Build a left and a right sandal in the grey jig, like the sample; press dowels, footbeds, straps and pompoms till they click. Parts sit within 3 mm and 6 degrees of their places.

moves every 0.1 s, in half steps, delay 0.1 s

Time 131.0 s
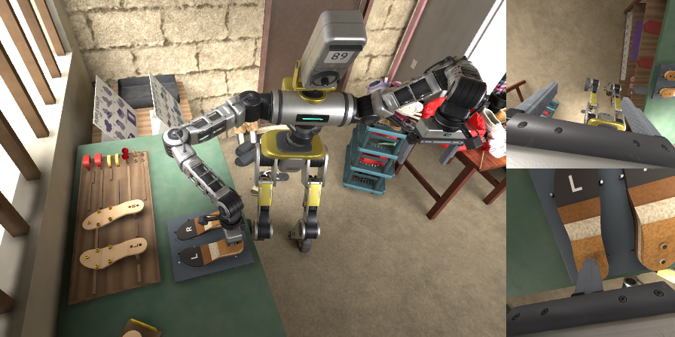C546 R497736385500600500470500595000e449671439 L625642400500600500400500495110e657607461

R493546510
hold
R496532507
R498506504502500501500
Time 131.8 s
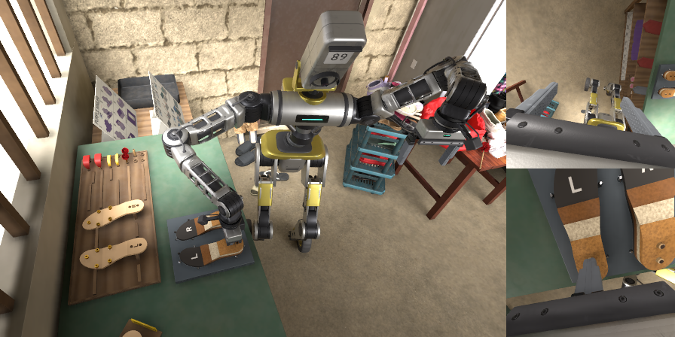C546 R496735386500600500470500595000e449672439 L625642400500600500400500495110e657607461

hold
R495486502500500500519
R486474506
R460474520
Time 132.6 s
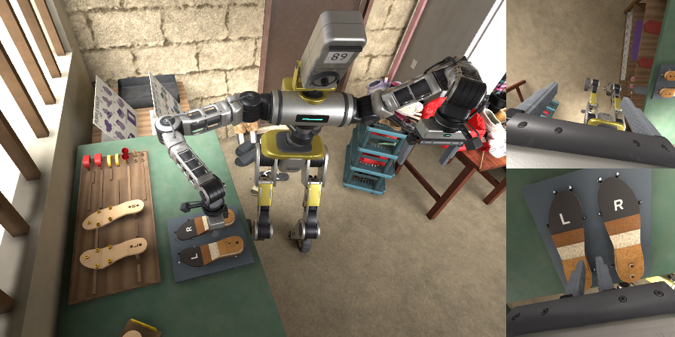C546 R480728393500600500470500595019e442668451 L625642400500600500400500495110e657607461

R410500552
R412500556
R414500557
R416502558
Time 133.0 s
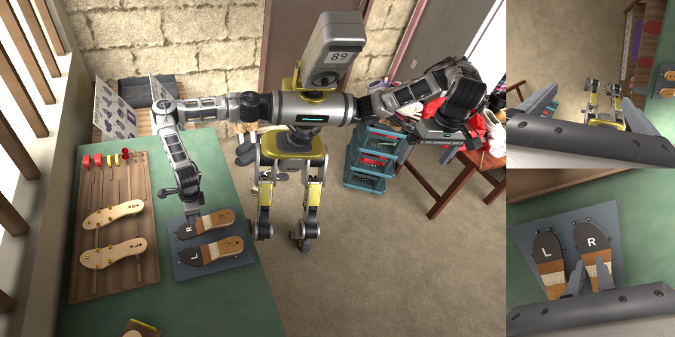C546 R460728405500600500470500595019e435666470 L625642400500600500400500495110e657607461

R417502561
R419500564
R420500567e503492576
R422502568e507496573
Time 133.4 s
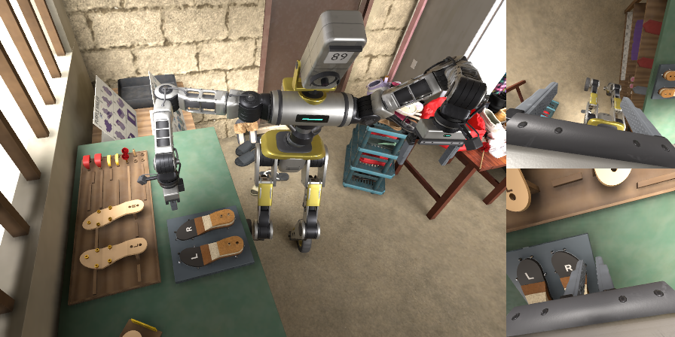C546 R442728419500600500470500595019e433662488 L625642400500600500400500495110e657607461

R426502570e511494566
R428500573e514490564
R429500576e517492563
R431502577
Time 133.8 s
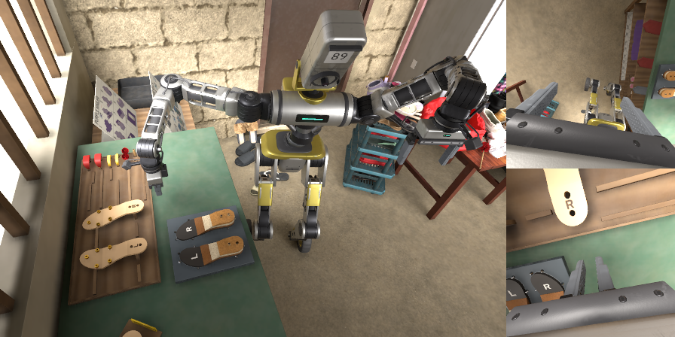C546 R425728435500600500470500595019e436661503 L625642400500600500400500495110e657607461

R433502578
R435500581
R439500583e523498548
R441502584e520500540
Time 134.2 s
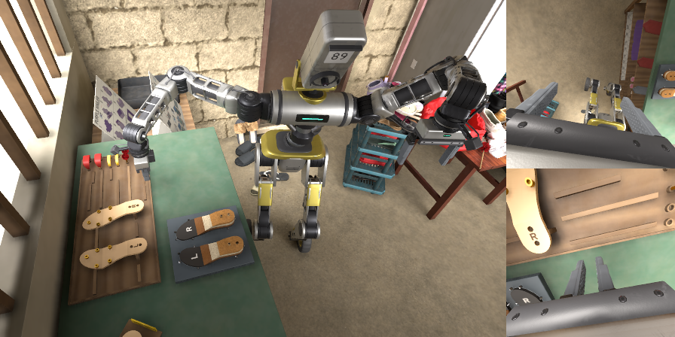C546 R410729453500600500470500595019e440659515 L625642400500600500400500495110e657607461

R442502585e518502534
R444500586e519500532
R448502588e516502526
R450502589502502501500e515506523
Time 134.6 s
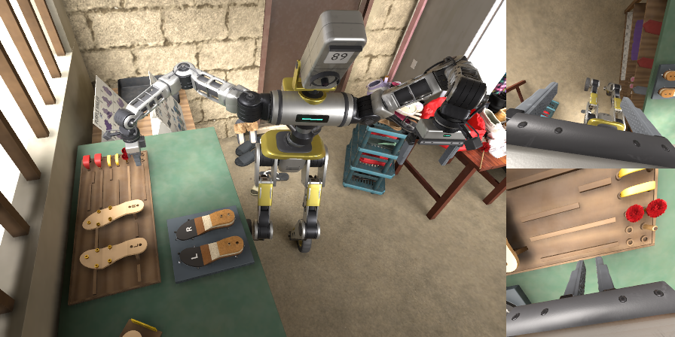C546 R397729472500600500470500595019e444659523 L625642400500600500400500495110e657607461

R453502591
R456508590
R459514583499500502500
R471520561
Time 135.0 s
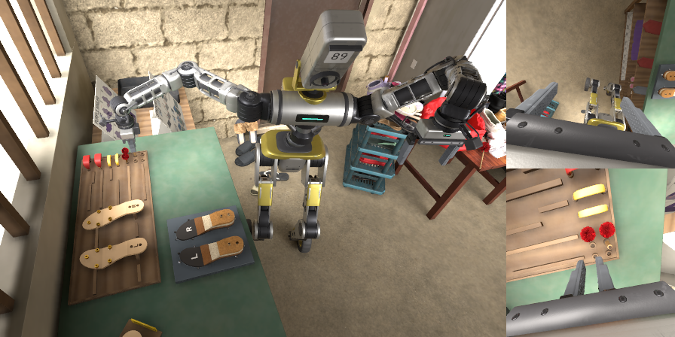C546 R387730492500600500470500596019e447660528 L625642400500600500400500495110e657607461

R484522539
R494514517
hold
hold
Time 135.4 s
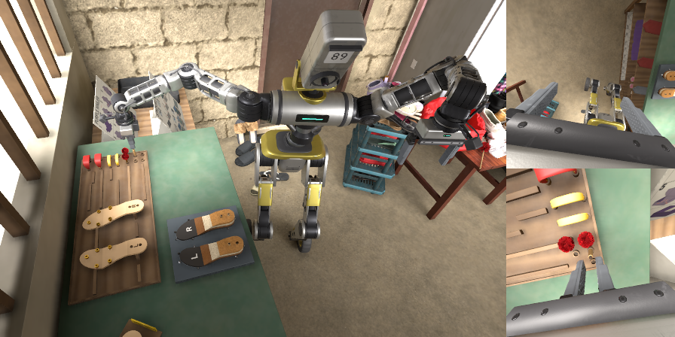C546 R384734499500600500470500596019e448662529 L625642400500600500400500495110e657607461

R500516500
R500530500
R498530499e495520493
R498524499
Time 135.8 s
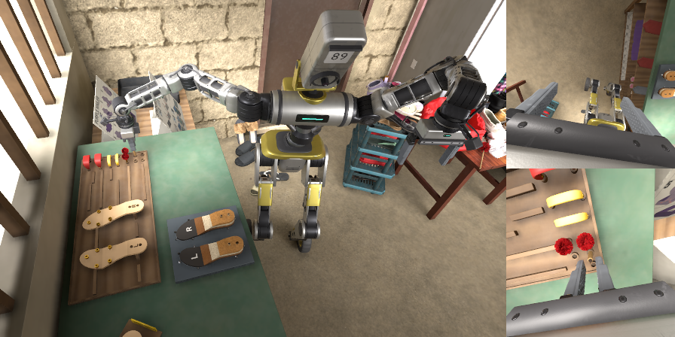C546 R384738499500600500470500596019e447663528 L625642400500600500400500495110e657607461

R501514498
hold
R500500500
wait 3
R502500501500500500481
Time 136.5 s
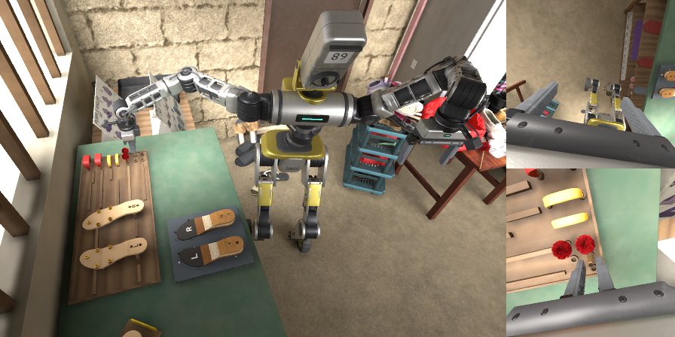C546 R384741499500600500470500596019e447665528 L625642400500600500400500495110e657607461

hold
R500500500
hold
R500494500
R500482500
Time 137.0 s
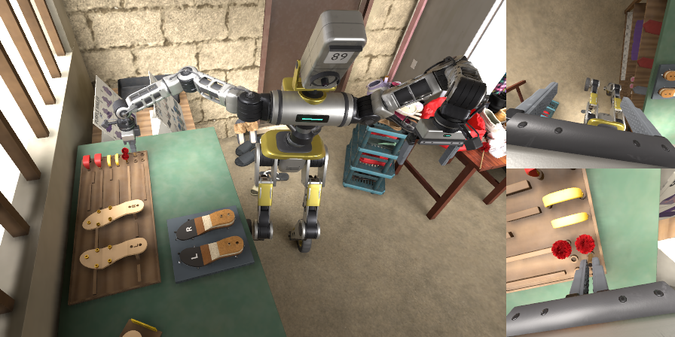C546 R384741499500600500470500596008e447665528 L625642400500600500400500495110e657607461

R505470491
R510462476
R519464451
R531472426e495488493
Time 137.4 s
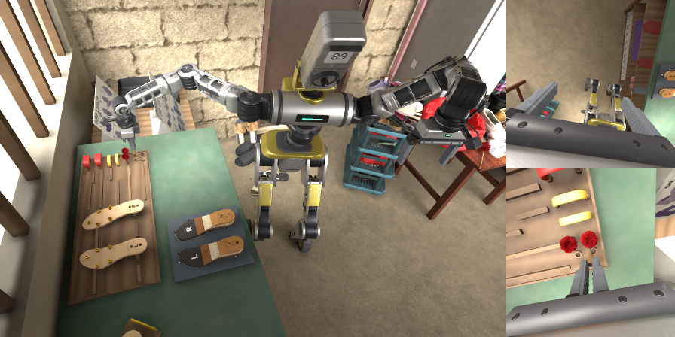C546 R385735496499600500470500596008e447662528 L625642400500600500400500495110e657607461

R540482410e489496486
R543488408
R547492409
R550492409
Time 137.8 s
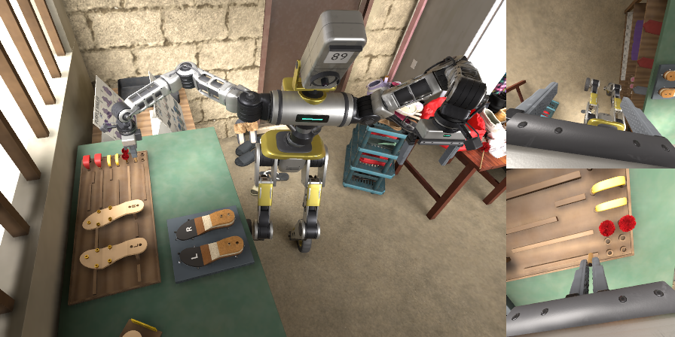C546 R393730478499600500470500596008e446660526 L625642400500600500400500495110e657607461

R553494410e481498468
R555494411e480506465
R558494415e482506466
R559494416e478504455
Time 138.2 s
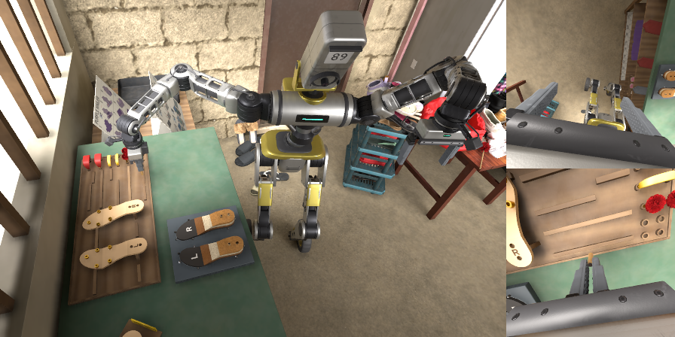C546 R405728458499600500470500596008e442659519 L625642400500600500400500495110e657607461

R562496419e479506453
R566496421
R567494422
R571494424
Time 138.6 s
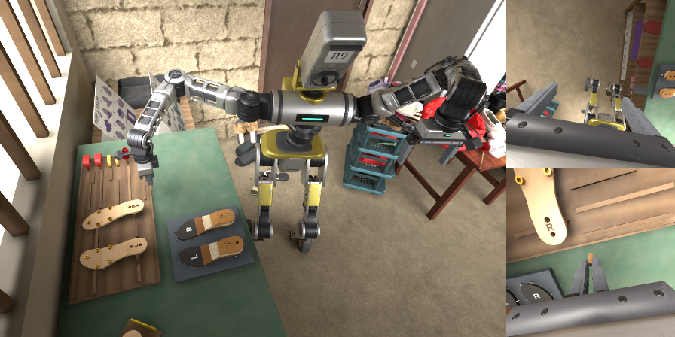C546 R419727440499600500470500596008e437660509 L625642400500600500400500495110e657607461

R573494428
R576494431
R578494432
R581496436
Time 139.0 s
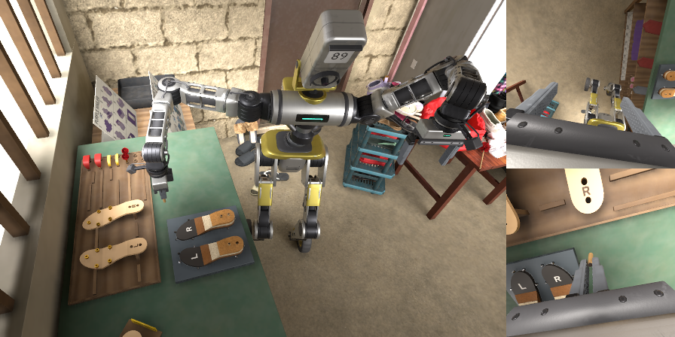C546 R436726424499600500470500596008e434661495 L625642400500600500400500495110e657607461

R581496439
R585494440
R588494444
R588494447
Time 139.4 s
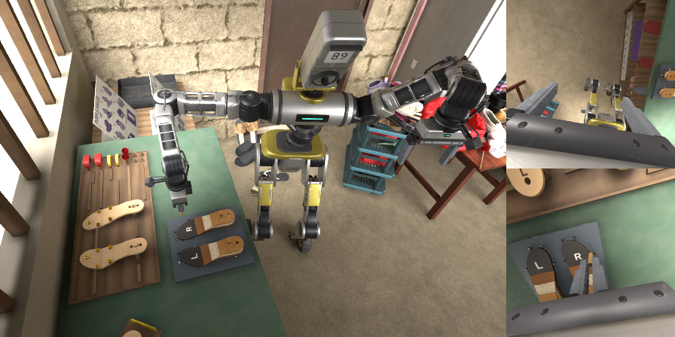C546 R454725410499600500471500596008e433664479 L625642400500600500400500495110e657607461

R589494449
R590494452
R591494455e527502417
R595496457e532498420
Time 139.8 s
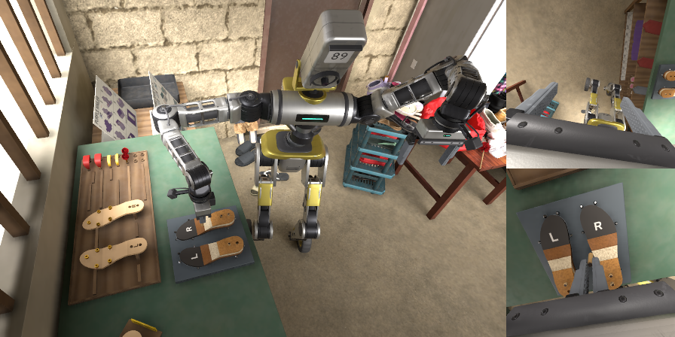C546 R474723399499600500470500596008e437667461 L625642400500600500400500495110e657607461

R593498460e541506420
R593504465e542510427
R577512472
R553518480
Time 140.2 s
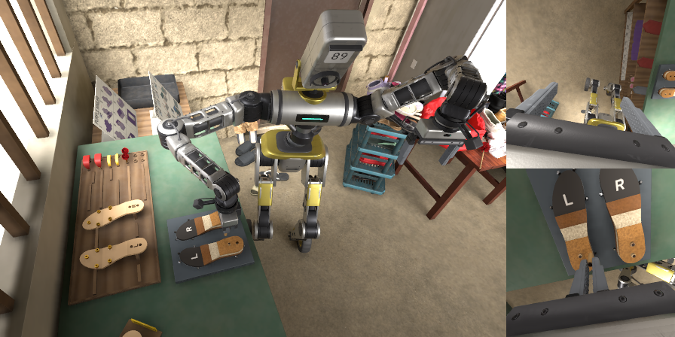C546 R495723390499600500471500596008e446667443 L625642400500600500400500495110e657607461

R528518490
R510510498
hold
hold
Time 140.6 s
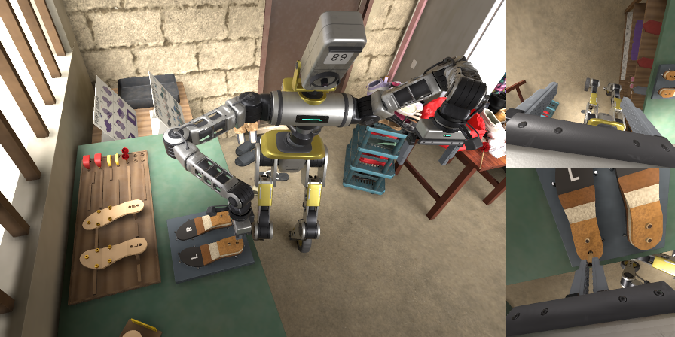C546 R503726387499600500471500596008e451669437 L625642400500600500400500495110e657607461

R500498500500498500500
hold
hold
hold
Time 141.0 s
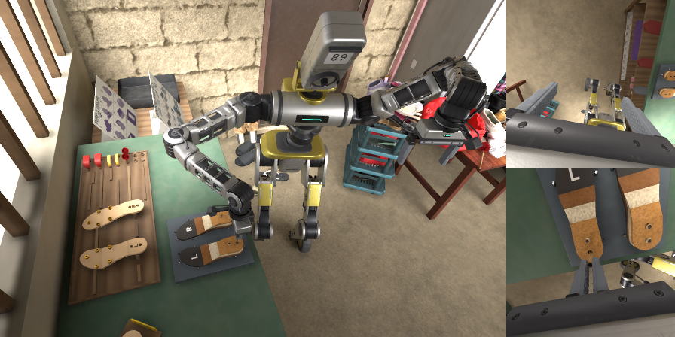C546 R503726388499600500470500595008e451669437 L625642400500600500400500495110e657607461

R498506499498500499500
R499510497
R500512500
R500514500
R500516500
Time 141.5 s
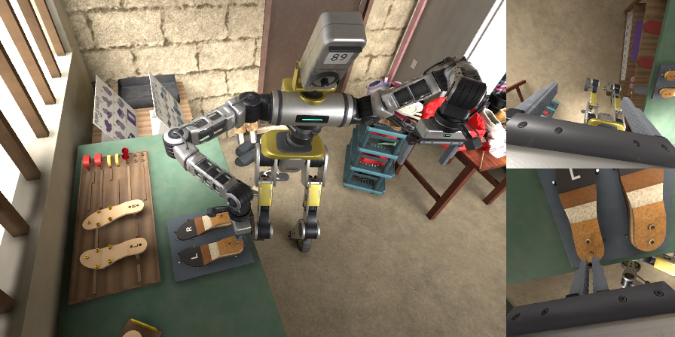C546 R503728387500600499470501595008e450670437 L625642400500600500400500495110e657607461

R500514500
R500508500
hold
hold
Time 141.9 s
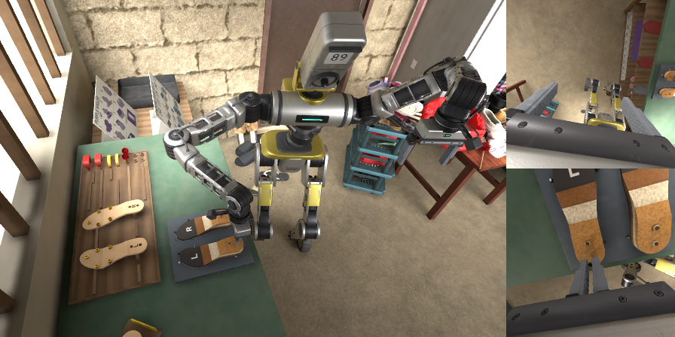C546 R503731387500600499470501595008e451671437 L625642400500600500400500495110e657607461

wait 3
R501500503
hold
R500500500
hold
hold
R500514500
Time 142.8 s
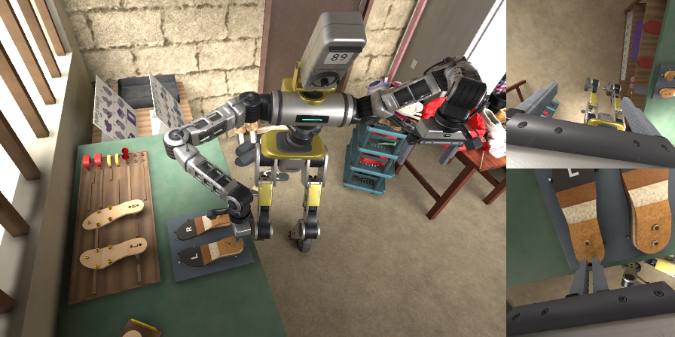C546 R503731388500600499470501595008e451671437 L625642400500600500400500495110e657607461

R500528500
R500530500
R500526500
hold
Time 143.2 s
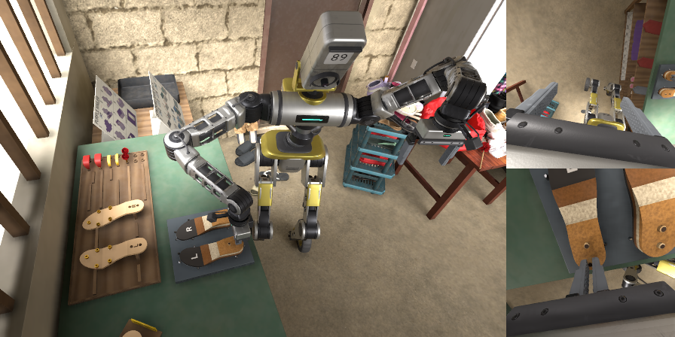C546 R503735387500600499470501595008e451672437 L625642400500600500400500495110e657607461

R500506500
hold
hold
R500502500498500499510
hold
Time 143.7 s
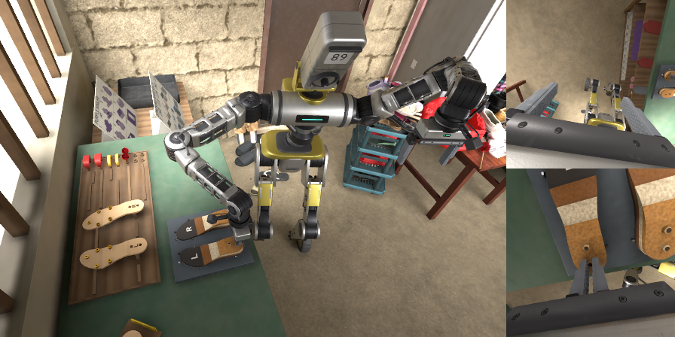C546 R503737388500600499470501595008e451673437 L625642400500600500400500495110e657607461

R500500500500500500500
hold
R500494500
R500486500
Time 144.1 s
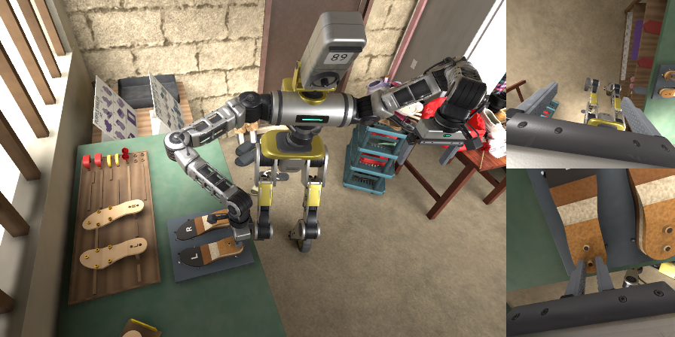C546 R503737388500600499470501595018e451673437 L625642400500600500400500495110e657607461

R500484500
hold
R500498500
hold
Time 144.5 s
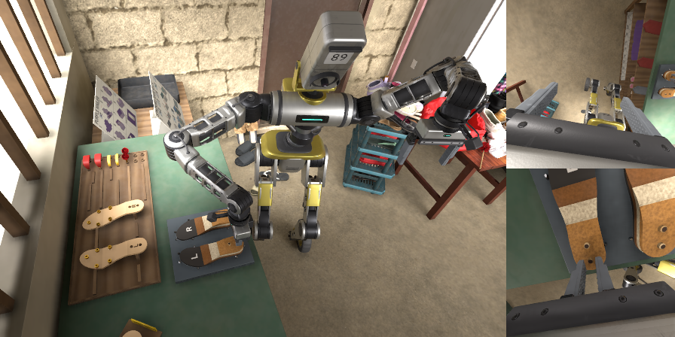C546 R503735388500600499470501595018e451672438 L625642400500600500400500495110e657607461

hold
R500500500500500500482
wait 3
R500502500
R500508500503500499500
